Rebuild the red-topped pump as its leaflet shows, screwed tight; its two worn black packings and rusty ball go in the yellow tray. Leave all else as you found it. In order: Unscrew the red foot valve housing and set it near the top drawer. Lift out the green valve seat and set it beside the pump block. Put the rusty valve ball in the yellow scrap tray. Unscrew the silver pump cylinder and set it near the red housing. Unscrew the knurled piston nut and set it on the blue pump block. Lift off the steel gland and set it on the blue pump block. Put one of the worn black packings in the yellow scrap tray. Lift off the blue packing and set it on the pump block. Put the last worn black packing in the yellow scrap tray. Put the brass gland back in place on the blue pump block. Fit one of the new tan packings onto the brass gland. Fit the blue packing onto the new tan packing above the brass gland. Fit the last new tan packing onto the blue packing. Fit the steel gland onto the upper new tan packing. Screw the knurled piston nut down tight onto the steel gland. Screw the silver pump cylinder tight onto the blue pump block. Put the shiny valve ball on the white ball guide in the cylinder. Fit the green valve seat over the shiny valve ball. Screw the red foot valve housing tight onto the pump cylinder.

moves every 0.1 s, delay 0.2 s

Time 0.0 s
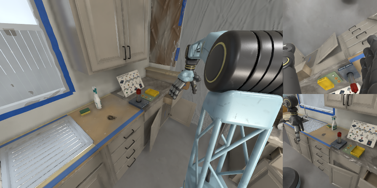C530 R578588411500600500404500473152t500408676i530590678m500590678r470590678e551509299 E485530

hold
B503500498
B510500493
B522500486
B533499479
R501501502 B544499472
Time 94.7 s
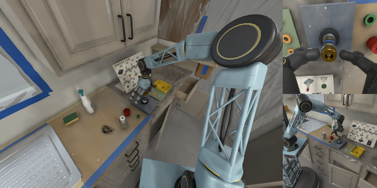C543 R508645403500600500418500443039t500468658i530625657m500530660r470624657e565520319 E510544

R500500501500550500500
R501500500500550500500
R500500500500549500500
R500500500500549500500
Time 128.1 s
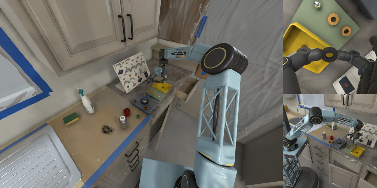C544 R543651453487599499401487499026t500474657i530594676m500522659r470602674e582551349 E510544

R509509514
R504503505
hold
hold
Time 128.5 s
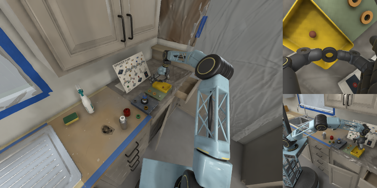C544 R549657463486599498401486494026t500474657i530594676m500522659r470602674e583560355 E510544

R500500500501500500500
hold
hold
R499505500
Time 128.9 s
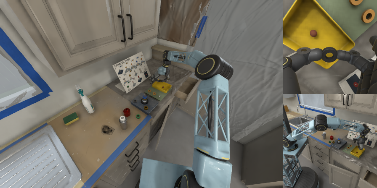C543 R549658463486599499401486494026t500474657i530594676m500522659r470602674e584559354 E510544

R498513499
R498524499
R499530500
R500528500
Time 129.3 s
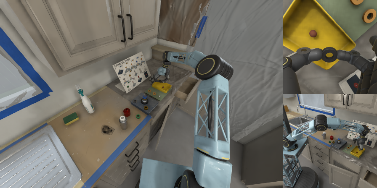C543 R549661463486599500401486494026t500474657i530594676m500522659r470602674e584561355 E510544

R500520500t500516492m500474485r500505497
R500510500500500500500t500506498m500490496r500502499
R500505500t500499500m500499500r500501500
Rm500499500r500499501
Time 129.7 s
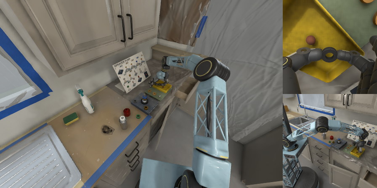C543 R549671463486599499401486494026t500473657i530594676m500523660r470603674e584564357 E510544

R500500499t500499499m500499499
Rm500500499
Rt500498499i500506498m500503499r500504497
Rt500497500m500504500
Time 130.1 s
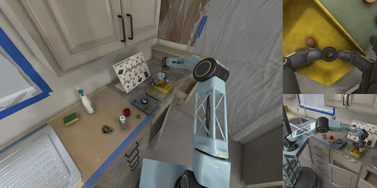C543 R548672463486599499401486494030t500471658i530594676m500524660r470601675e584565358 E510544

R501496500i500504498m500503500
R500490500t500499500i500508495r500508495
R498478497t500498500i500516490m500503500r500515490
R493464490500501499500t500498501i500516490m500503500r500520486
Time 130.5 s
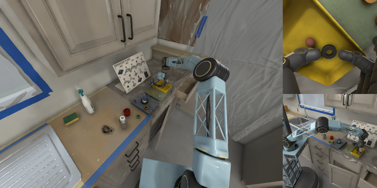C544 R549671463486599499401486494036t500469657i530600674m500528660r470600675e584564357 E510544

R485453479500503499500i500513491m500503500r500515489
R476448466500505498500i500510493r500507494
R469452455499507498500i500508494r500505496
R464458448499508498500i500505496r500508493e486449459
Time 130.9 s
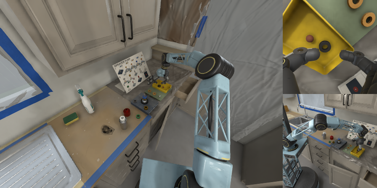C544 R545656457487599500401487497041t500467658i530617663m500531660r470617663e582551349 E510544

R461469444499508498500e484454459
R461482442499508497500r500505496e481459460
R459492441499509497500i500501499r500503497
R459498441498509497500
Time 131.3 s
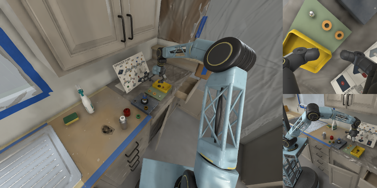C543 R531641437490600502401490508042t500466658i530624658m500532660r470623659e575531332 E510544

R461499443498508498500r500501499
R465500448498507498500i500502498
R471500458499506498500
R480500471499505499500
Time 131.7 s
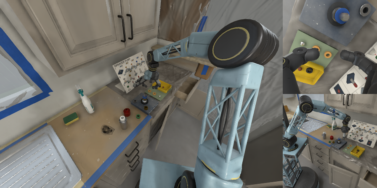C543 R515640414494600502402494520042t500466658i530623658m500532660r470625657e566520318 E510544

R489500484
R496500494
R499500498
hold
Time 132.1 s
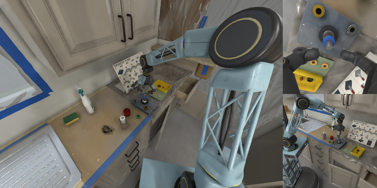C543 R508640403496600502403496525042t500466658i530623659m500532660r470625657e562517314 E510544

hold
R501506501
R501514501
R501526501
R500532500
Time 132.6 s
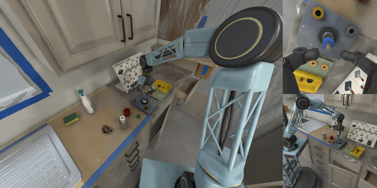C543 R508641403496600501403496525042t500466658i530623659m500532660r470625657e562518315 E510544

R500529500
R500520500t500503500i500502498m500498500
R500511500t500506500m500495500
R500506499
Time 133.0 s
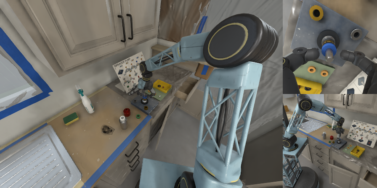C544 R508653403496600501403496525042t500466658i530623659m500532660r470625657e562521320 E510544

Rt500504500m500495500
Rt500498500m500495500
Rm500495500
Rt500502499i500502498m500495498r500499501
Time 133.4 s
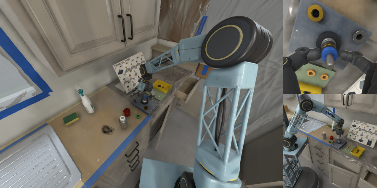C543 R508655403496600501403496525032t500471658i530622659m500526660r470625657e562521321 E510544

Rt500512494i500499501m500482490r500495504
Rt500520490i500496504m500471482r500493506
Rt500521489i500493506m500468479r500493506
R501496500t500522489i500491507m500467480r500492506
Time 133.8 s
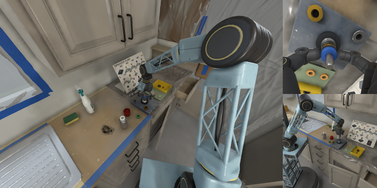C543 R508655403496600501403496525027t500472657i530621661m500523659r470622659e562521321 E510544

R501492500i500492506r500492506
R501485500t500522488i500494504m500467479r500492506
R500476500r500492505
R500469500i500496502m500466477r500492505
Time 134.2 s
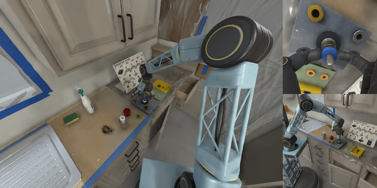C544 R508654403496600501403496525026t500473658i530611668m500522660r470613667e562521320 E510544

R500468500i500495503r500494504
R500469505500502500500i500494504r500493504
R498475515500507500500i500494503r500496502
R496494528499513500500
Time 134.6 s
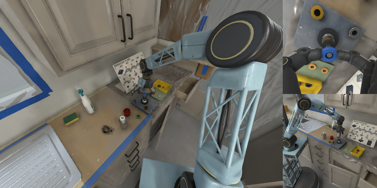C544 R508643403496600501403495525026t500473658i530606671m500522660r470604672e562517315 E510544

R493514542499518500500i500498501r500498501
R492530545499519500500i500496502r500497501
R493542537500516500500
R496548523501510500500
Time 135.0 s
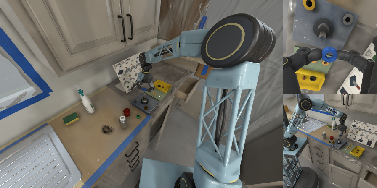C544 R506642416496600501410496543025t500473657i530601674m500522660r470600674e559524326 E510544

R499548511r500497501
R500540502501501500500e499515517
R500529499e501511511
R500517499t500511495m500481491r500500501e501506506
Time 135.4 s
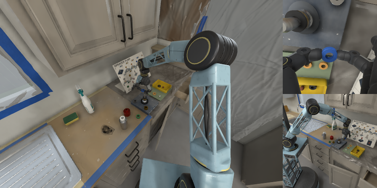C544 R505660424496600502416496554025t500473657i530597676m500522660r470596676e556534337 E510544

R500509499t500501500m500499500r500501500
Rt500499500
Rm500499500
Rt500499499m500499499r500501499
